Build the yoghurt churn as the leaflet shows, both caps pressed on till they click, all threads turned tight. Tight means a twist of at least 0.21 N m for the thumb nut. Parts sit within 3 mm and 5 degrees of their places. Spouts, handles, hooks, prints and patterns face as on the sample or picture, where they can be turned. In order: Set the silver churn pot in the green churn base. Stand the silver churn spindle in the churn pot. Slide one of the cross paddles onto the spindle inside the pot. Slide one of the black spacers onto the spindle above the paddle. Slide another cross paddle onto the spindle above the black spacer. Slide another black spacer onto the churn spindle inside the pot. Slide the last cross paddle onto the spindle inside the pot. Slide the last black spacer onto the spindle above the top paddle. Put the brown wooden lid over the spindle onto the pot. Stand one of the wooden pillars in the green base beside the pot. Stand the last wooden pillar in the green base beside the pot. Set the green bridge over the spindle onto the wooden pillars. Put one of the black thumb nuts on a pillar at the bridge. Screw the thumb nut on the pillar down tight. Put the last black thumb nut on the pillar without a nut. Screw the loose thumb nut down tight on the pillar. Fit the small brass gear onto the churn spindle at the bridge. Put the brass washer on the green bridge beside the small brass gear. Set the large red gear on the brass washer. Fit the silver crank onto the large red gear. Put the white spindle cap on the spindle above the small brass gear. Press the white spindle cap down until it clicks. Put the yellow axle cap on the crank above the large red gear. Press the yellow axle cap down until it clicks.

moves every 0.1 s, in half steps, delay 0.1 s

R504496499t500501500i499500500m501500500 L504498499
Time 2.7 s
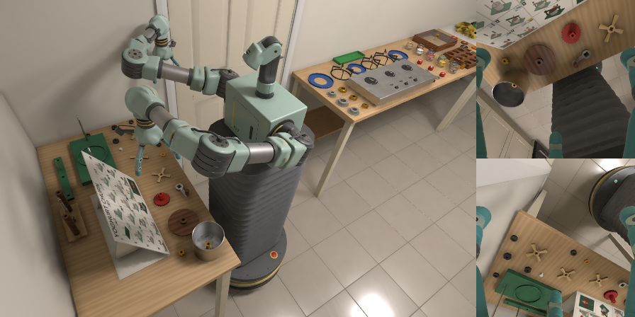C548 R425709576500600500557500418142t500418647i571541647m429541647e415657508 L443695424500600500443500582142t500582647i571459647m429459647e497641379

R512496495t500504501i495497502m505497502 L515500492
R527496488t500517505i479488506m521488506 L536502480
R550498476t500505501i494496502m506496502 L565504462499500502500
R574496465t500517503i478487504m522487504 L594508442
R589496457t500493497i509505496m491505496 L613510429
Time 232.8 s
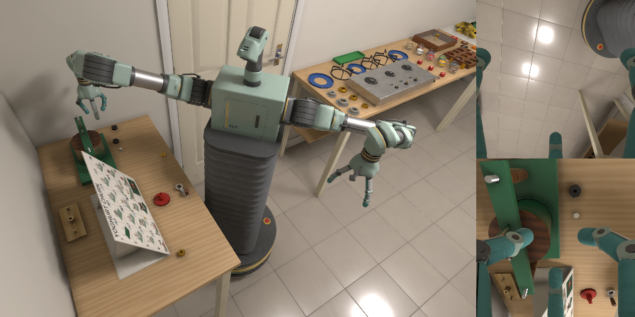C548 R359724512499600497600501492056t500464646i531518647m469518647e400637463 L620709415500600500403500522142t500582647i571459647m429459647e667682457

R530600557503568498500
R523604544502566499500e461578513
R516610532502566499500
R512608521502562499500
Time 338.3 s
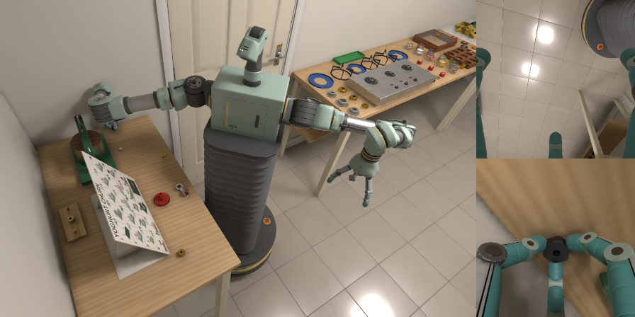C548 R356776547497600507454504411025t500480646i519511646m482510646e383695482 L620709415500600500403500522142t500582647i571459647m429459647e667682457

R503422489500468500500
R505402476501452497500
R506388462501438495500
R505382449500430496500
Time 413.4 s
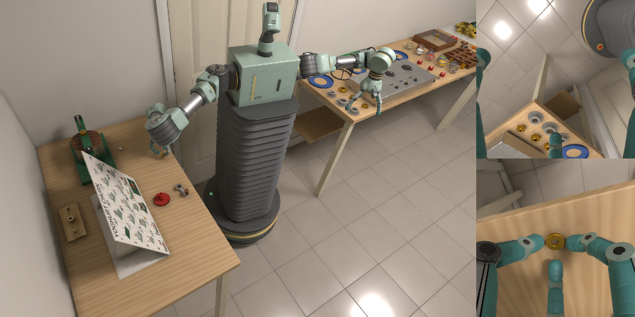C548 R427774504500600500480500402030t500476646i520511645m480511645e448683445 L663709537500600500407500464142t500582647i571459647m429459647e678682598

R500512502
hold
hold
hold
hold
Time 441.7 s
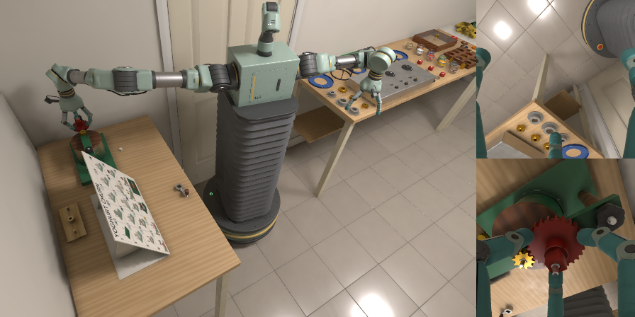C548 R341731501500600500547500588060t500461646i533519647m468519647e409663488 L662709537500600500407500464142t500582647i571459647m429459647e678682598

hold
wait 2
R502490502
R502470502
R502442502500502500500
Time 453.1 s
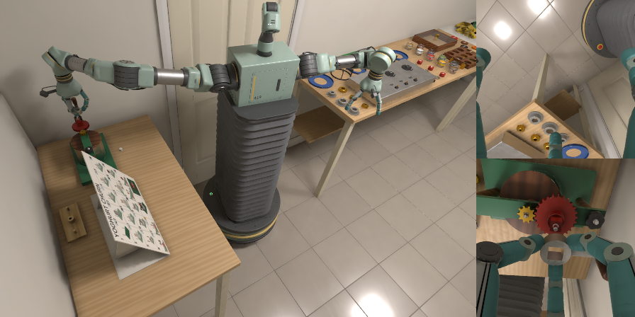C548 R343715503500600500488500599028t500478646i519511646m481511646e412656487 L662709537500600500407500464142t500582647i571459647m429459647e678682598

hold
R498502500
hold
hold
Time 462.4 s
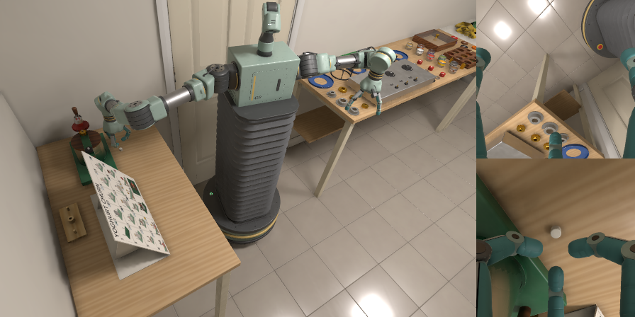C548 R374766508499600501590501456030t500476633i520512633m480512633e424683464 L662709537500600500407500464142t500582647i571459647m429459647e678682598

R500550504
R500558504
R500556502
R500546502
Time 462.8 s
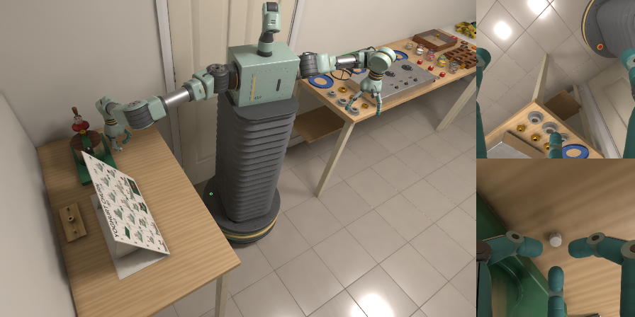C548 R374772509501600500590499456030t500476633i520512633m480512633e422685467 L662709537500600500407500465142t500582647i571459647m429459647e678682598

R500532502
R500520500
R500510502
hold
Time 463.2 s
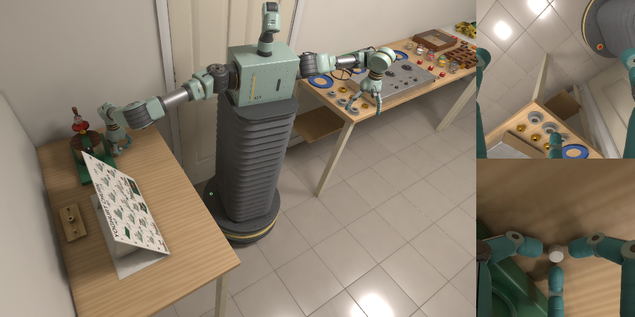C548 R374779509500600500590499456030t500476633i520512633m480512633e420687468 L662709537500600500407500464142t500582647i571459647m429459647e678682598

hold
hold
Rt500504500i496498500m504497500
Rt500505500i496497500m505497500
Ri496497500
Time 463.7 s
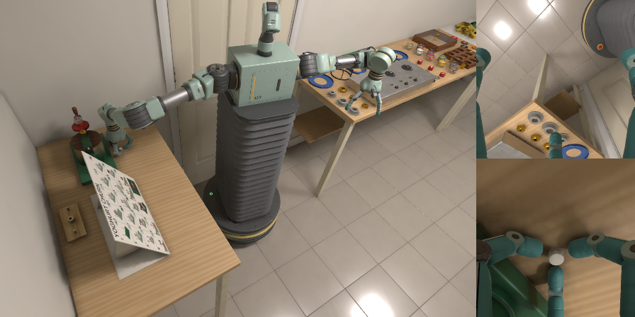C548 R374780509500600500590500456029t500477633i519512633m481511633e420687469 L662709537500600500407500464142t500582647i571459647m429459647e678682598

Rt500504500i496497500m505497500
Rt500504500i496497500m505497500
Rt500504500i495497500m505497500
Rt500504500i495498500m505497500
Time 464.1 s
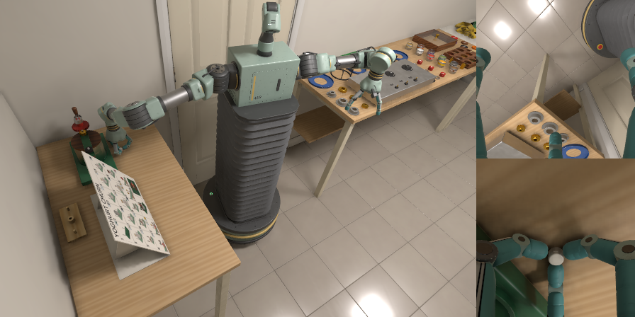C548 R374780509500600500590500456017t500483633i514508633m487508633e420687469 L662709537500600500407500464142t500582647i571459647m429459647e678682598

Rt500500499i499500499m501499499
Rt500502498i496498497m504498496
Rt500505496i493496494m508496493
Rt500507495i491495493m510495492
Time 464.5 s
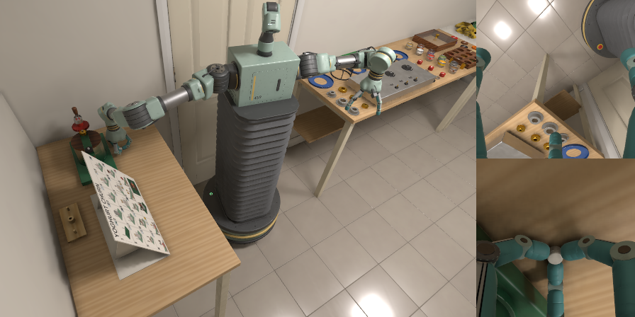C548 R374780509500600500590500456013t500484633i513507633m488506633e420687469 L662709537500600500407500464142t500582647i571459647m429459647e678682598

Rt500506496m509495494
hold
Ri492495495
hold
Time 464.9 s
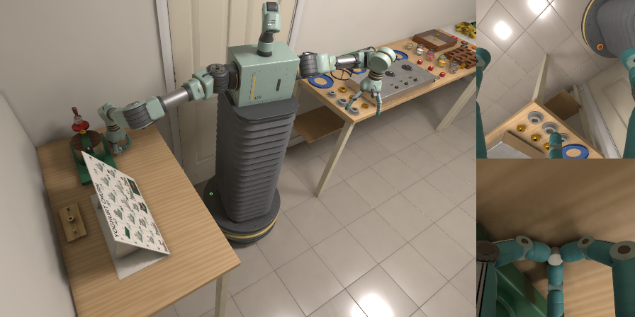C548 R374780509500600500590500456011t500485632i512507632m490506632e420687469 L662709537500600500407500464142t500582647i571459647m429459647e678682598

hold
hold
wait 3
R500478502500504502500
R500454502500512502500
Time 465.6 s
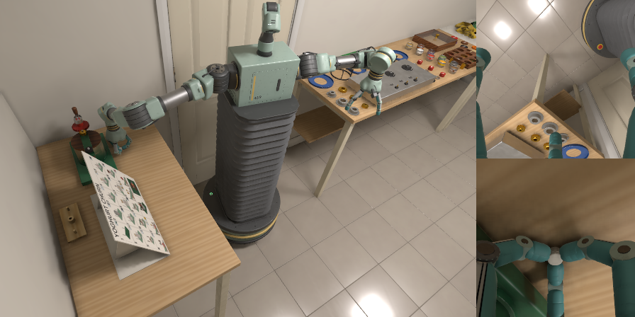C548 R374780509500600500590500456011t500485632i512506632m490506632e420687469 L662709537500600500407500464142t500582647i571459647m429459647e678682598

R502418502500530500500
R502390502500548500500
R502372502500560500500
R500366500500566500500
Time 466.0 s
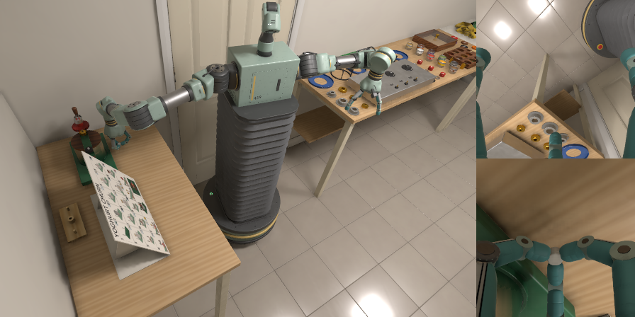C548 R374770509500600500583500444011t500485632i512506632m490506632e423685465 L662709537500600500407500464142t500582647i571459647m429459647e678682598

R496368500500566500500
R490374495500564500500
R477382488500562500500
R463390479498560498500
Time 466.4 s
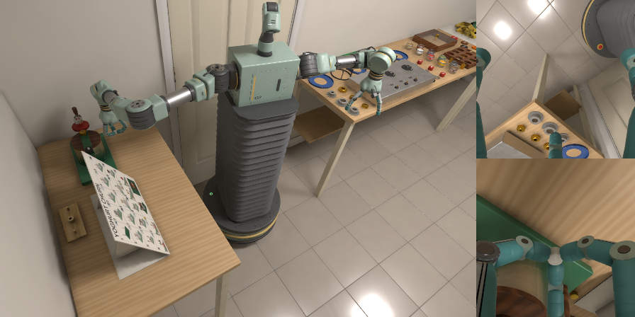C548 R374748508499600501557501418011t500485632i512506632m490506632e426680462 L662709537500600500407500465142t500582647i571459647m429459647e678682598

R448394470498562498500
R438398466498564500500
R431402459500564500500
R425408455500564500500
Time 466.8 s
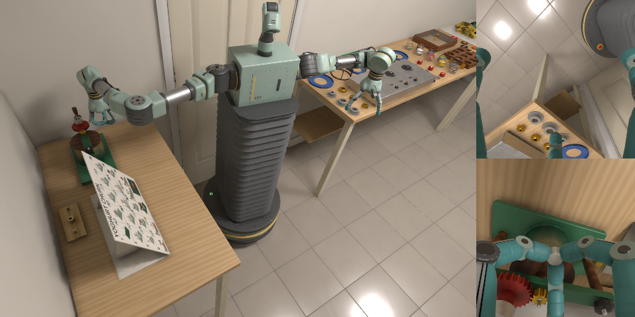C548 R367731504500600500526500403011t500485632i512506632m490506632e424677464 L662709537500600500407500465142t500582647i571459647m429459647e678682598

R421418452500562500500
R421432452498562500500
R431462459498558502500
R444494468498552502500
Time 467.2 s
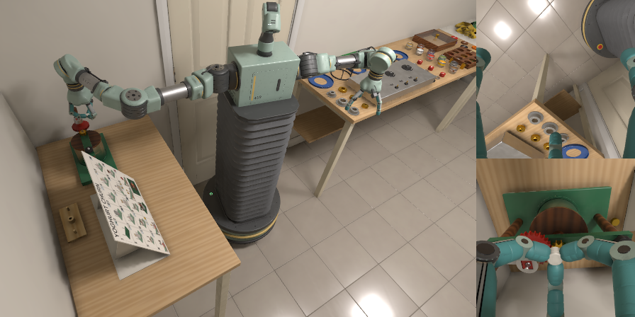C548 R354717496500600501490501400011t500485632i512506632m490506632e417675472 L662709537500600500407500464142t500582647i571459647m429459647e678682598

R463534479498550502500
R479560489498546500500
R492570495498538500500
R498562500500526502500
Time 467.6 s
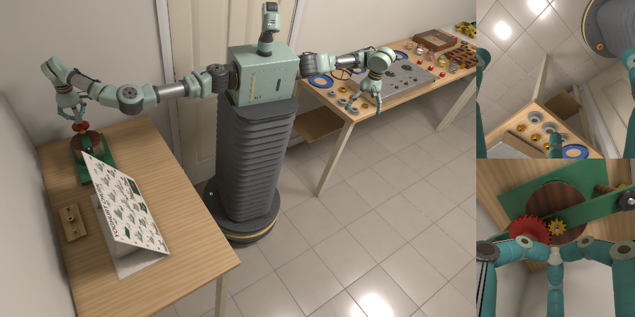C548 R347720491500600501462501407011t500485632i512506632m490506632e413678478 L662709537500600500407500464142t500582647i571459647m429459647e678682598

R500540502500516502500
hold
Ri492495494m508496495
hold
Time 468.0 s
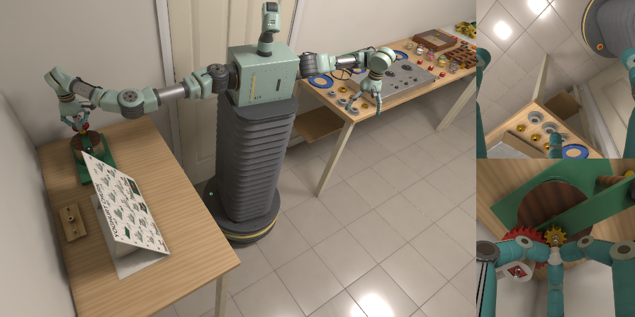C548 R346728491500600500451500413011t500485632i512506632m490506632e414681477 L662709537500600500407500464142t500582647i571459647m429459647e678682598

R502498502
hold
R502506502
R502516502500500498500
R504522502
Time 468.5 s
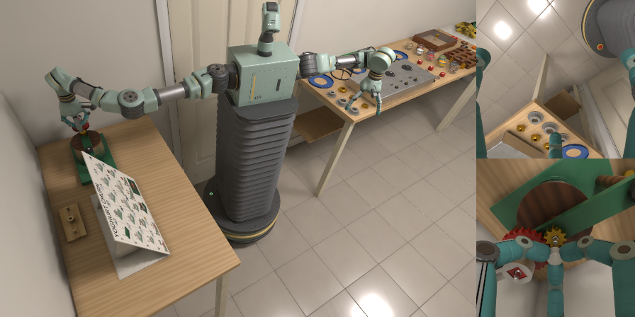C548 R346728491500600500451500413011t500485632i512506632m490506632e414681477 L662709537500600500407500464142t500582647i571459647m429459647e678682598

hold
R502506502
hold
hold
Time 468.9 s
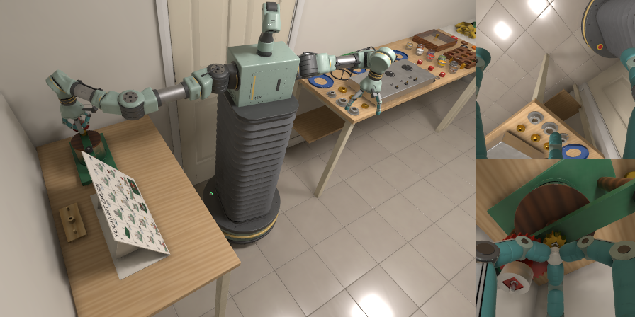C548 R347732491501600501451501413011t500485632i512506632m490506632e414682477 L662709537500600500407500464142t500582647i571459647m429459647e678682598

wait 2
R500498504
R500500504
R502504504
R502508502
R502512502
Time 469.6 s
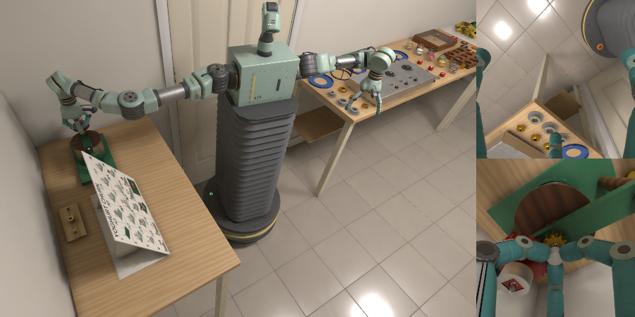C548 R347732491501600500451501413011t500485632i512506632m490506632e414682477 L662709537500600500407500464142t500582647i571459647m429459647e678682598

R500512502
R500512502
R500508502
hold
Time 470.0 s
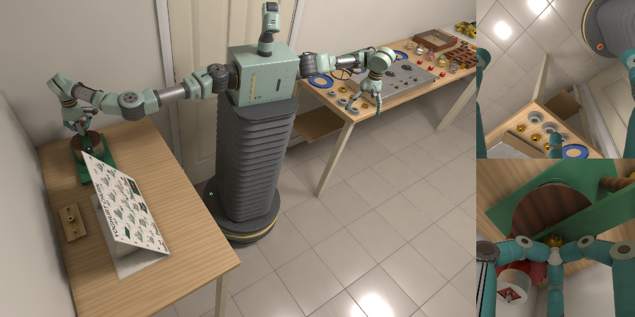C548 R347735491501600501451501413011t500485632i512506631m490506632e414683477 L662709537500600500407500464142t500582647i571459647m429459647e678682598

hold
R500498502
hold
R500498502
hold
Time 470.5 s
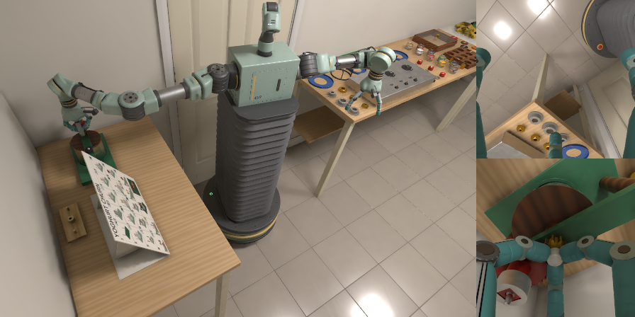C548 R347735491501600501451501413011t500485632i512506631m490506632e414683477 L662709537500600500407500464142t500582647i571459647m429459647e678682598

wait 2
Rt500504498i494496497m506497497
Rt500501499i498498499m502499499
Rt500499500i501500500m499500500
Rt500498500i502501500m498501500
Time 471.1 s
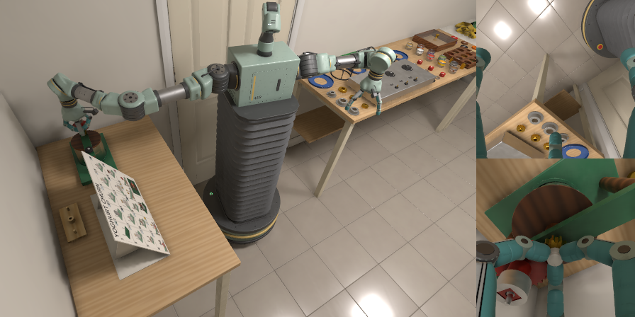C548 R347735491501600501451501413012t500484632i513506632m489506633e414683477 L662709537500600500407500464142t500582647i571459647m429459647e678682598

Rt500497500i503502500m497502500
Rt500496500i503502500
Rm498502500
Rt500499500m496502500
Ri501501501m497502500
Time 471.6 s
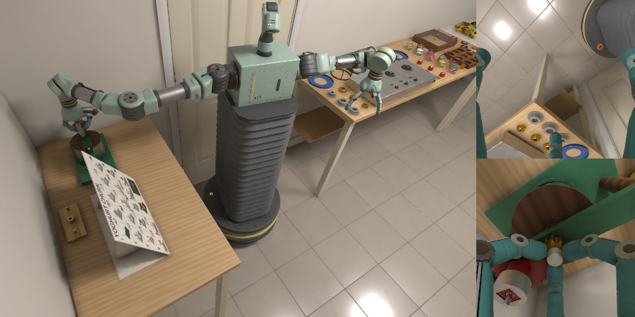C548 R346735491501600501451501413020t500480632i516508632m486508632e414683477 L662709537500600500407500464142t500582647i571459647m429459647e678682598

Rt500500501i501501501
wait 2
R502496502
R502488502
R502478502498500502500
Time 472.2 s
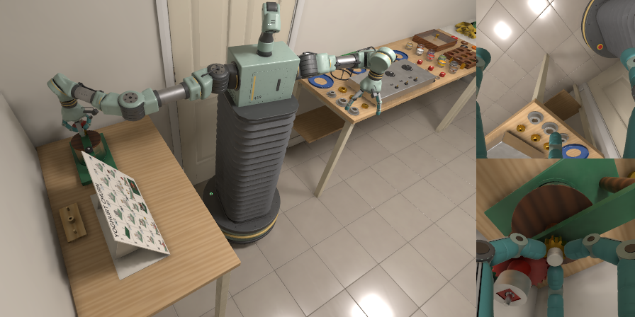C548 R347735491501600501451501413023t500480633i517509632m483510633e414683477 L662709537500600500407500464142t500582647i571459647m429459647e678682598

R502470504
R504468504
R504476502
hold
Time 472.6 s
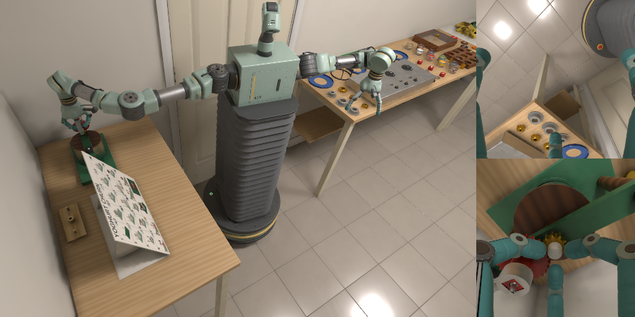C548 R347731491500600500451500413023t500480633i517509632m483510633e414682476 L662709537500600500407500464142t500582647i571459647m429459647e678682598

R502494502
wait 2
R502496504t500506500i496498500m504498500
hold
Ri496498500m504498500
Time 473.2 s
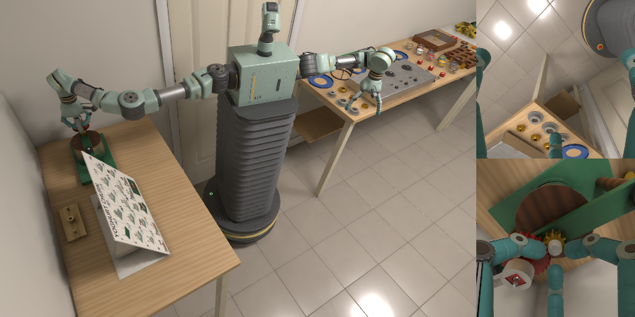C548 R347730491500600500451500413022t500481633i516509633m484509633e414682476 L662709537500600500407500464142t500582647i571459647m429459647e678682598

Rt500504500i496498500m504497500
Rt500504500i496498500m504497500
Rt500504500i496498500m504497500
Rt500505500i496498500m505498500
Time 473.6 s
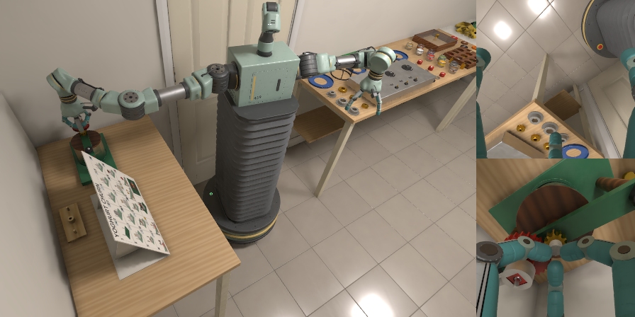C548 R347730491500600500451500413010t500488633i512507633m488506633e414682476 L662709537500600500407500464142t500582647i571459647m429459647e678682598

Rt500505500i496498500m505498500
Rt500505500i496497500m505498500
Rt500504500i496497500m504497500
Rt500502498i498499498m503498498
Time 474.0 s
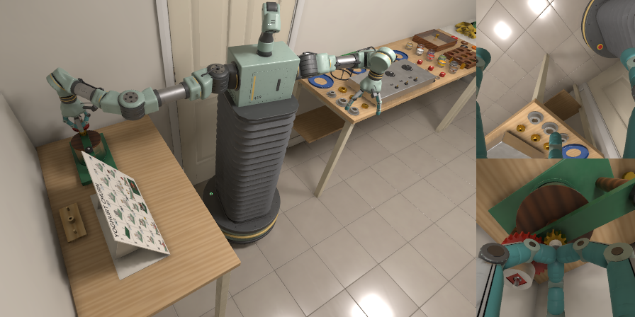C548 R347730491500600500451500413000t500493634i508504633m493504634e414682476 L662709537500600500407500464142t500582647i571459647m429459647e678682598

Rt500504497i496498497m505497496
Ri496497497m505497496
hold
R502500502t500504498
R502506502
R500510502
R500512504
R500512504
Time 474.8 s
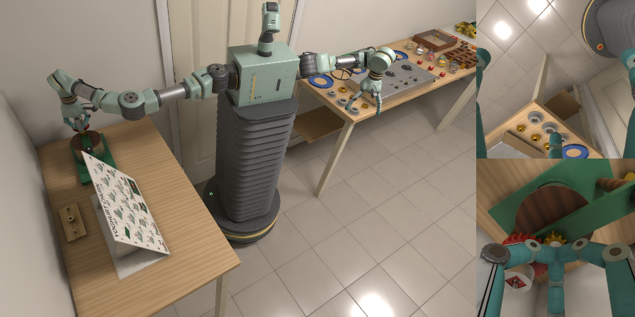C548 R347731491500600500451500413000t500493633i507504634m494504634e415682476 L662709537500600500407500464142t500582647i571459647m429459647e678682598

R502512504
R500518502t500511493i487492489m513492489
R500522500t500517486i479487479m521487478
R498524498t500521482i474485472m525484472
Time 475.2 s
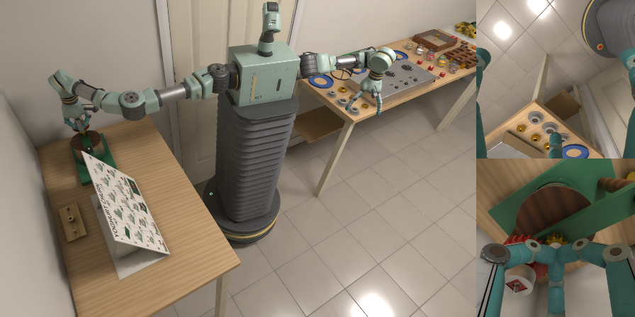C548 R347731492500600500451500413000t500494633i507505633m494505633e414682476 L663709537500600499407500464142t500582647i571459647m429459647e678682598

R500524498t500519484i476485475m524484474
R500526498t500518485
hold
hold
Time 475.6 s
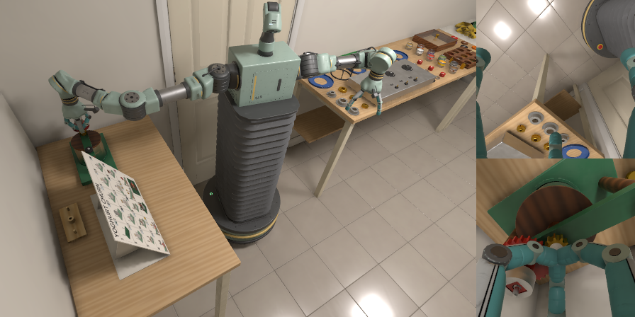C548 R347732492499600500451499413000t500496631i506504631m495505631e414683476 L663709538500600499407499464142t500582647i571459647m429459647e677682598

hold
R500506498
R500482498
R500446500
R502410502
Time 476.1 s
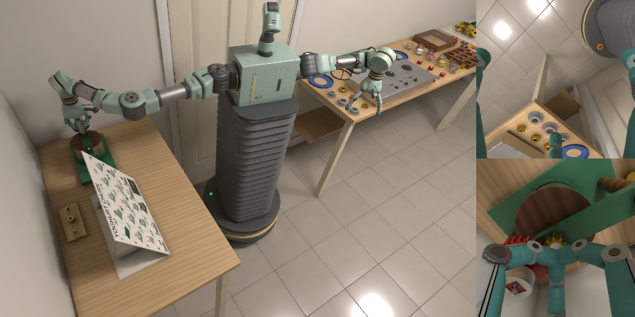C548 R347731491500600500451500413000t500496632i506504632m495504632e415682476 L662709537500600500407500465142t500582647i571459647m429459647e678682598

R515398509
R533410514t500519483
R559436522
R580458528500500500500
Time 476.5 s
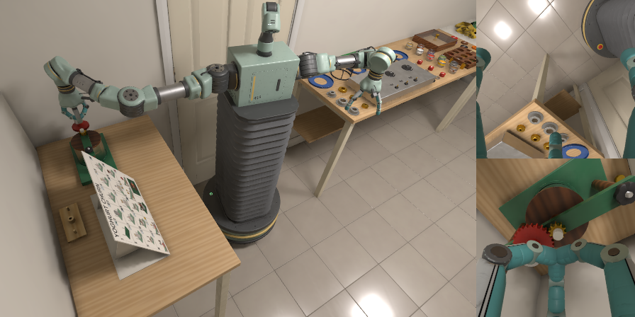C548 R350717492500600500451500413000t500496632i506504632m495504632e414678476 L662709537500600500407500465142t500582647i571459647m429459647e678682598

R596474533
R600482535t500518483i477486474m524485473
R588486532t500515487i480489480m520488479
R570490527t500511490i484492485m516491484
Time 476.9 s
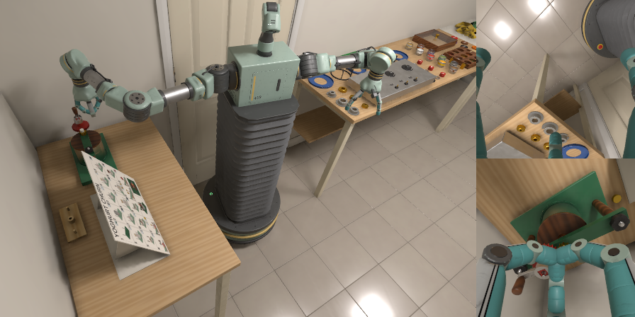C548 R364712497499600500451499413000t500495632i506504632m495504632e422675466 L662709537500600500407500464142t500582647i571459647m429459647e678682598

R545494519t500507494i489495491m511494490
Rt500502497i495498495m506497495
Rt500499499i499501499m502500498
Rm502500498
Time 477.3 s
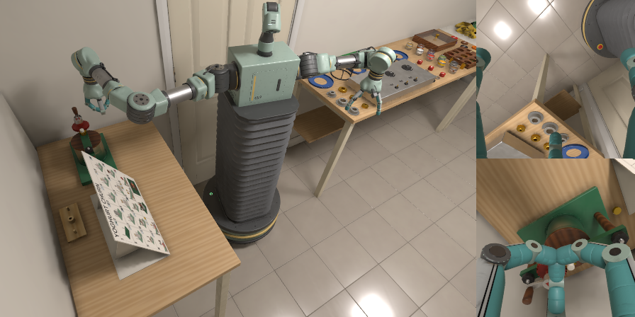C548 R372712499500600500451500413000t500494632i506504632m494504632e427673461 L662709537500600500407500464142t500582647i571459647m429459647e678682598

R500498502
hold
Rt500502507i494497501m506497501
Ri493497501m507496501
Rt500503506i493496501
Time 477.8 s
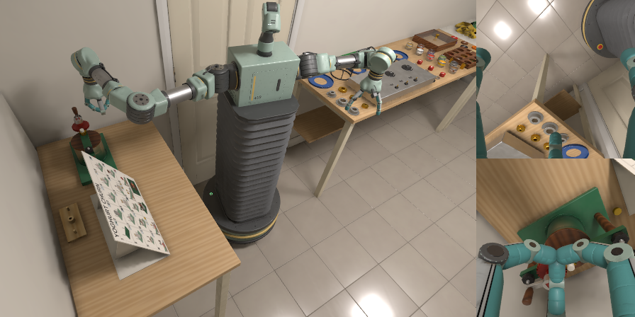C548 R372712499500600500451500413000t500493633i507505632m494505633e427673461 L662709537500600500407500464142t500582647i571459647m429459647e678682598

Rt500502503i494497501m505497501
Ri495497502m503497502
Rt500502501i496498502m503497502
Ri498499503m502498503
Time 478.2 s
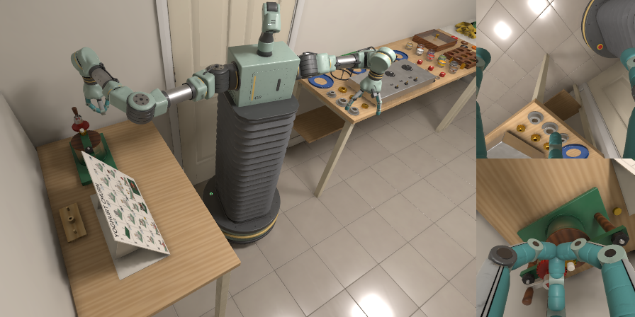C548 R372712499500600500451500413000t500493641i507505639m494505640e427673461 L662709537500600500407500464142t500582647i571459647m429459647e678682598

Rt500502500i500500503m500499503
Rt500501501i500500503m499500503
Rt500497504i501500503m499500503
hold
